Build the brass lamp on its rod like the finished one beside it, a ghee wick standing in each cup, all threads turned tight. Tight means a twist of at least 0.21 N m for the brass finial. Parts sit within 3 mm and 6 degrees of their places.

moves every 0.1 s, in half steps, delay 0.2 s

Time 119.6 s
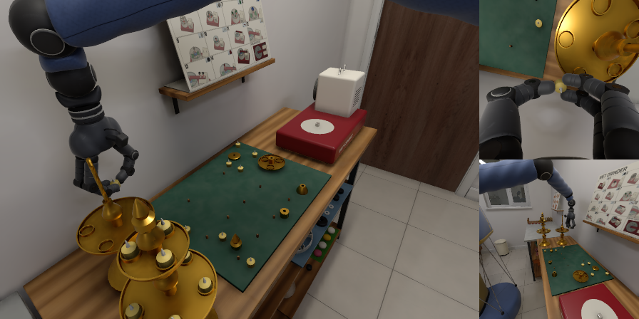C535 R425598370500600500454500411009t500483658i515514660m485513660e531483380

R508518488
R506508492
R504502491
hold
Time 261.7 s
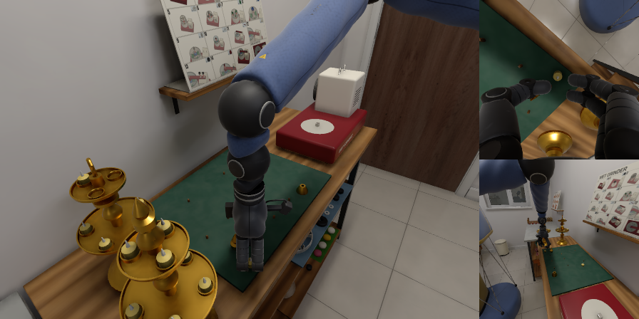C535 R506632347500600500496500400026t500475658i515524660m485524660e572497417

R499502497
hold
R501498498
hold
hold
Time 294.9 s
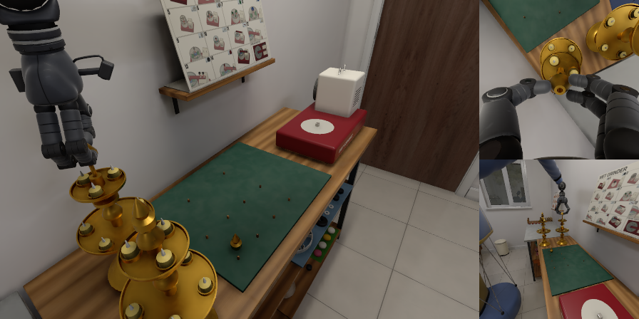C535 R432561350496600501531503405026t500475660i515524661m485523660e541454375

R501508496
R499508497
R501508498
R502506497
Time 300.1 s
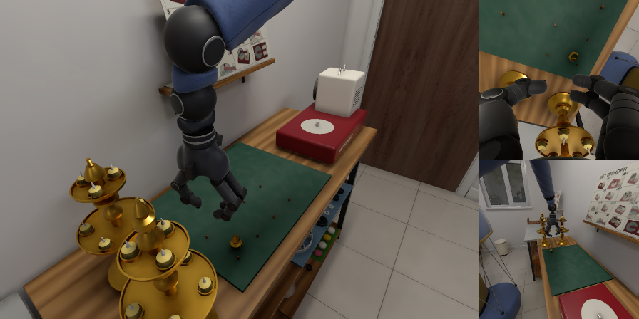C535 R484608357499600500594501465039t500468658i515530660m485529660e568470406

R536560500500480500500e516572533
R514540500500492500500e507554522
R504524501
R499510497
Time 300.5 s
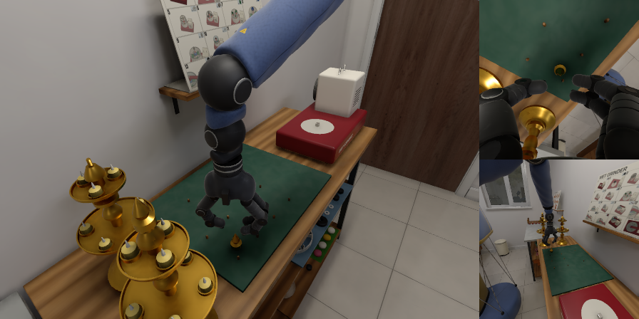C535 R496626359500600500599500487039t500469658i515530660m485529660e571485413

R501502496
R502500497
hold
hold
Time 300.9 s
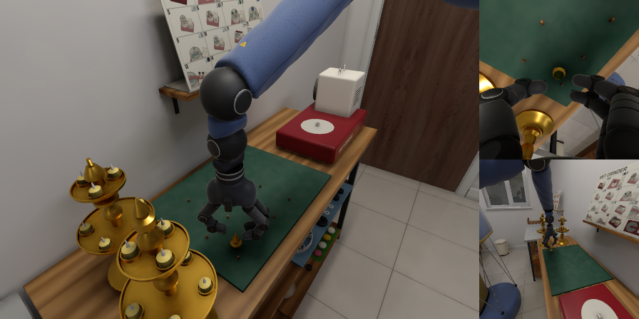C535 R496629359500600500599500488039t500469658i515530660m485529660e571486413

hold
R499514502t500501500i500499500
R497532505t500504499i500497500m500498500
R498542506t500502500i500499500m500499500
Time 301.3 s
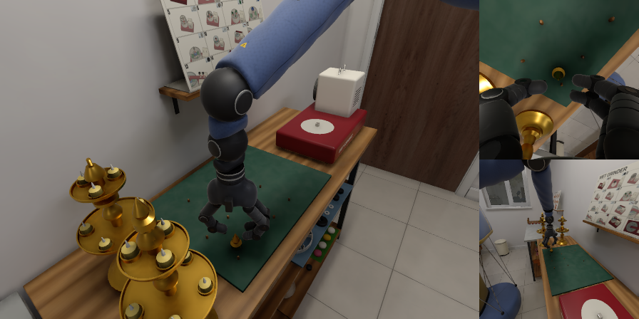C535 R496630360500600500599500487039t500469658i515530660m485529660e570488414

R499542504t500504499i500497499m500497499
R500540500499500502500t500499500i500500501m500500501
R499534497e491522499
R502526497t500498501i500501501m500501501e493520500
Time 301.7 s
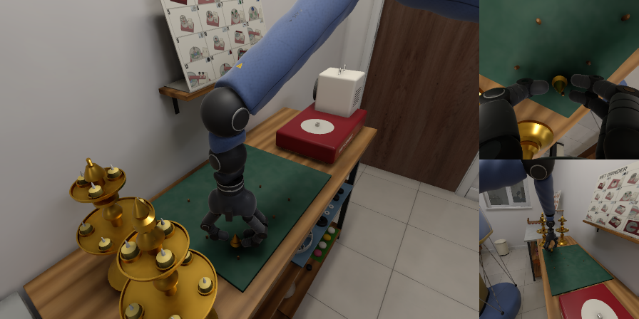C535 R496639361500600500599500488033t500472658i515528659m485528659e569493414

R499514497e497514501
R501506498e501510503
hold
hold
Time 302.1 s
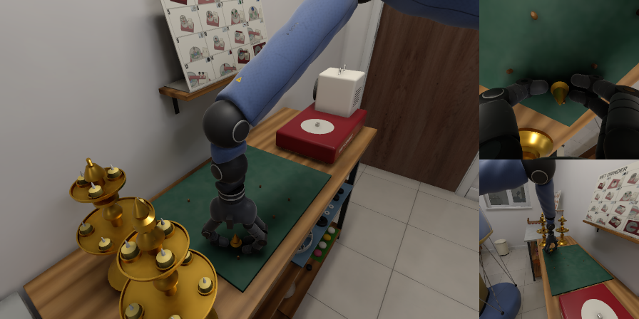C535 R496645361500600499599500488036t500470659i515529660m485528660e567496414

R499498497
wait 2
Rt500509500i500491500m500491500
Rt500513500i500488500m500488500
Ri500487500m500488500
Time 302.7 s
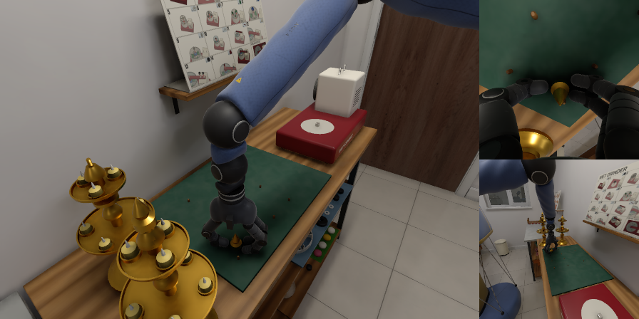C535 R496645361500600499599500488036t500470659i515529660m485528660e567497414

Rt500497499i500501499m500501499
Rt500498497i500502498m500499497
Rt500502496i500500497m500497496
Rt500502498m500497498
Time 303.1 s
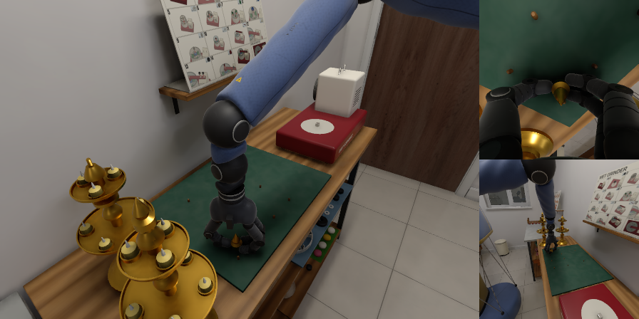C535 R496644361500600499599500488020t500477660i515519661m485521662e567497414

Rt500504499i500496499m500496499
hold
R501492498m500496499
R501484498t500504499i500497499m500496499
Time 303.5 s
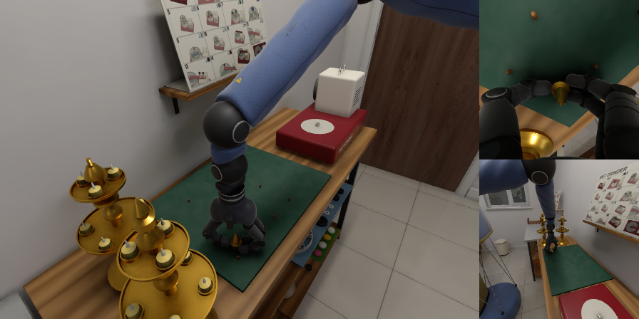C535 R496645361500600499599500488021t500477657i515520659m485521659e567497414

R499480497
R498462496m500496499
R495432497500498500500m500495499
R485410494500480500500t500505498i500496499
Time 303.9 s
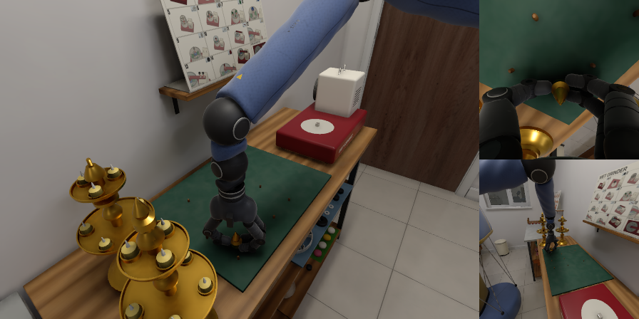C535 R496642361500600499599500488019t500478658i515519659m485520660e569494414

R468406490501454498500i500495499m500494498e491434477
R453406487501438498500t500506497i500495498m500494497e479430467
R444406486501434498500t500506498e475430462
R446408487500432500500t500507498i500494498m500493497e478432461
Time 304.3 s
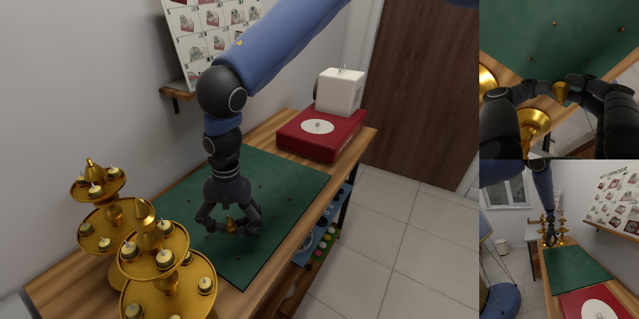C535 R490623360500600500599500511019t500478658i515518659m485520660e568480410

R449408487500432500500e481436460
R447408488500432500500e480438458
R447408486500434500500e480440455
R445408485502434501500e481440453
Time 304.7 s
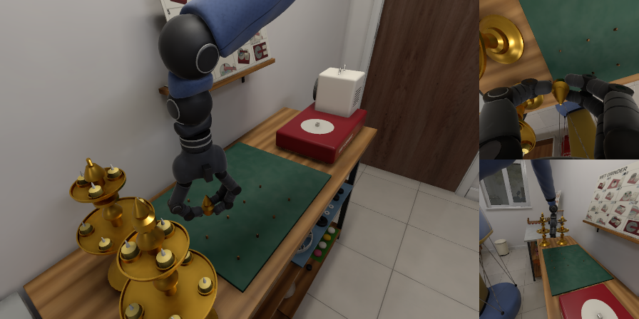C535 R480606358500600500585500553018t500478658i515518660m485519660e565468403

R446408487502432501500e482440449
R446408487500432500500e481440446
R449408487500432500500e480444443
R449408487502432501500e480446440
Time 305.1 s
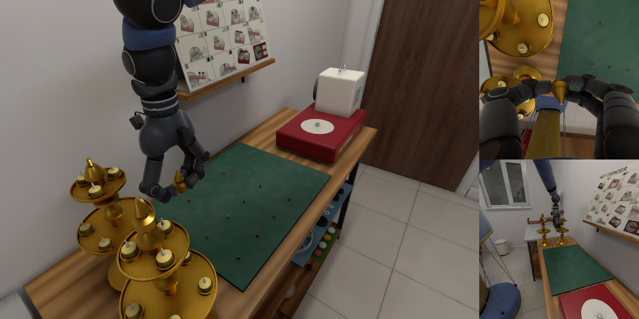C535 R468586356500600500547500588018t500478659i515518660m485519660e561454392

R447408486502434501500e481446436
R438418485500440500500e471458432
R426438484500452500500e453478430
R427464482500470500500e447496440
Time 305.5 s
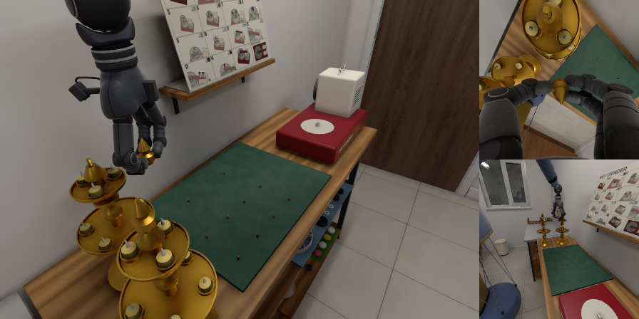C535 R454564353500600500492500600018t500478659i515518660m485519660e555438375

R442486485502488501500
R464498492
R482498495
R493498496
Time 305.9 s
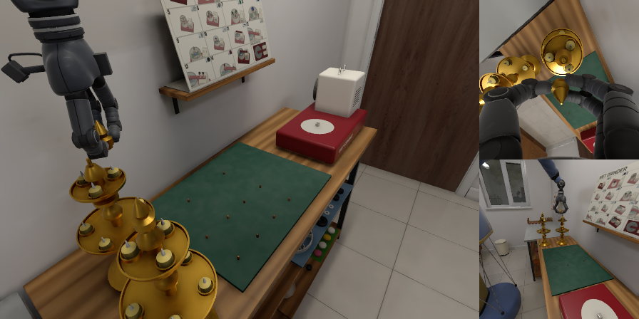C535 R440558350501600500473500596018t500478659i515518660m485519660e547438364

R496498495
hold
hold
hold
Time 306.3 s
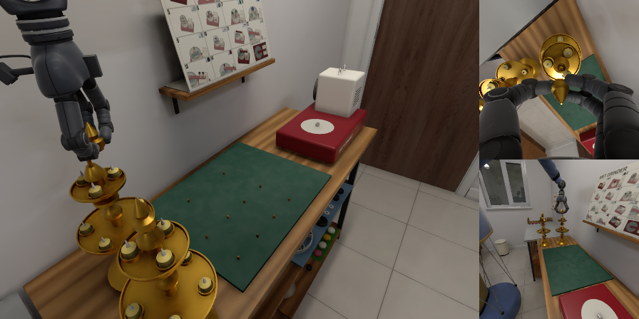C535 R438559350500600500473500596018t500478659i515518660m485519660e546438364

hold
R486498495502500501500
R472500491504500505500
R473508489
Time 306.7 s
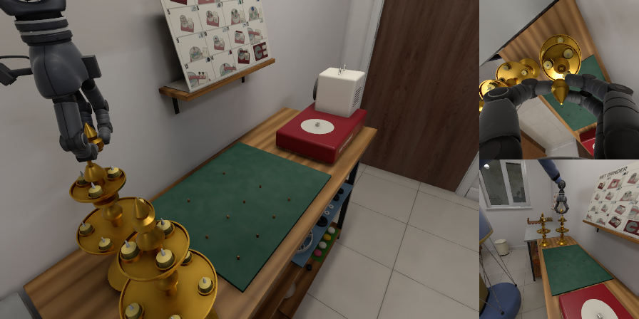C535 R436559350500600500473500596018t500478659i515518660m485519660e544438363

R486510493503500502500
R495506497
hold
hold
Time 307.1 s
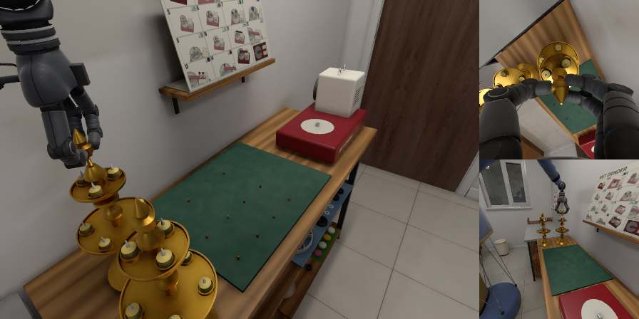C535 R432561349498600502473497596018t500478659i515518660m485519660e542440361

hold
hold
R499496497
R499496497
R499496497
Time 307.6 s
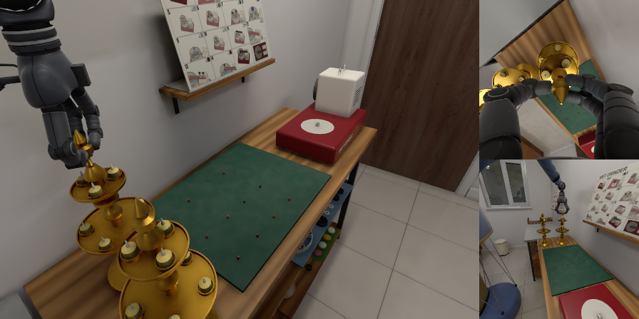C535 R432561349498600502473497596018t500478659i515518660m485519660e542440361

hold
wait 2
R501500496t500507496i500494497m500495498
R501506496
R501508496
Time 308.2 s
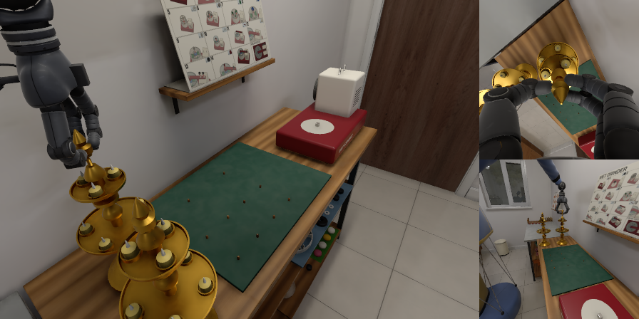C535 R432561349498600502473497596018t500478659i515518660m485519660e542440361

R502508497
R502508497
R501508496
R499508497
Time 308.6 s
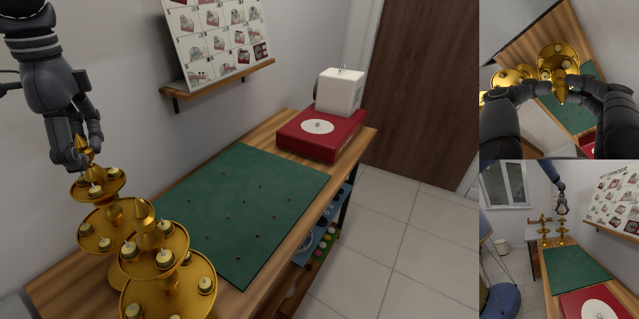C535 R432564349498600502473497596018t500478658i515518660m485519660e541441362

R499508497
R501508496
R501496496
hold
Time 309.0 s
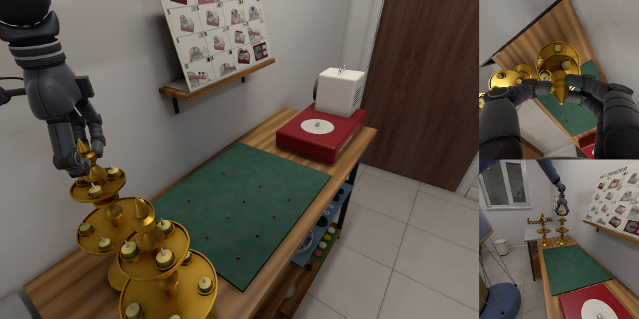C535 R432566349497600502473497596018t500478658i515518659m485519660e541442362

R499496497
hold
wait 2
R501496496501542498500
R499496494501586498500
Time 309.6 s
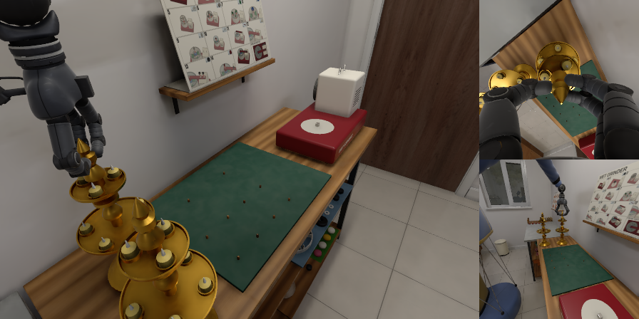C535 R432565349498600502473497596018t500478658i515518659m485519660e541442362

R498496496500602500500
R498496496500602500500
R501496496500604500500
R499498494500604500500
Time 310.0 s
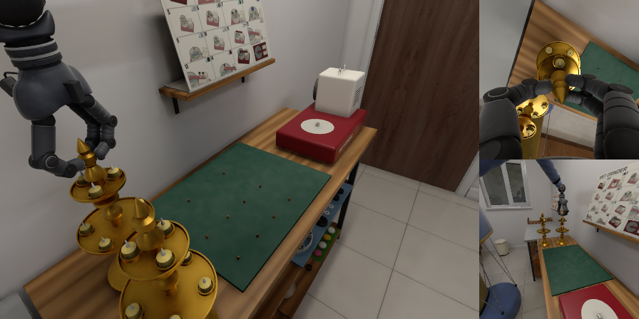C535 R432565349500600504533497594018t500478658i515518660m485519660e539447365

R499498494500604500500
R501496496500602500500e482538509
R501498496501602498500
R501498496501602498500
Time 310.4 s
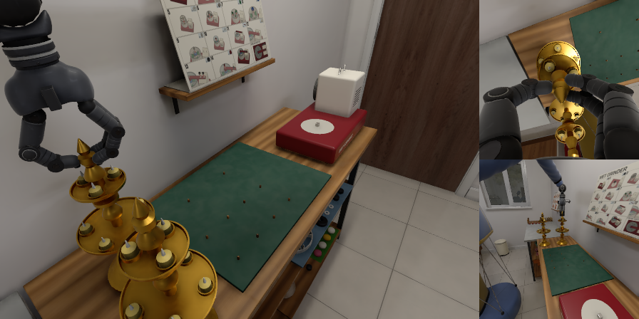C535 R432565349502600503590497544018t500479658i515518660m485520660e536456369

R499496494500600500500
R501498496500600500500e493534514
R502498494500598500500
R500498493500598500500
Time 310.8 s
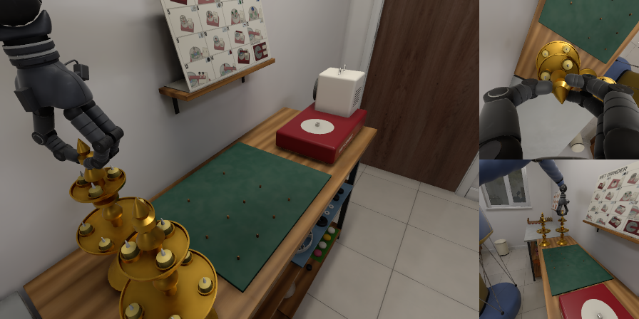C535 R432565350504600500592497460018t500479658i515518659m485520660e535464374

R499498494500596500500e494530513
R499498494500594500500e496518507
R500496493501592498500e498510503
R499498494500592500500e498512506
